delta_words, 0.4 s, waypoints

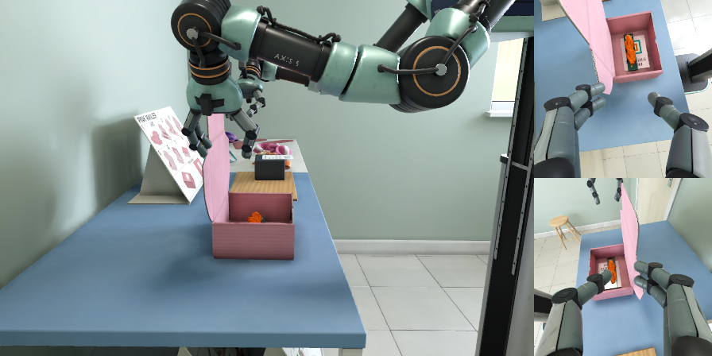R -69 89 1064, -12 55 -83, -99 3 16, 30, tips 0 -24 146, 12 23 147, -12 23 146. L -80 121 706, 3 85 53, 97 10 -22, 60, tips 0 44 146, 12 -33 147, -12 -33 147. Base. Camera 373, 0 24 97, 100 0 0

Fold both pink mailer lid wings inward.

R left 41 up 29 near 16 tipnear 8 ccw 6t500500499i500501500m500500500 L left 44 away 12 ccw 9 tipright 8 close 26t500483500i500510500m500510500 B500500500
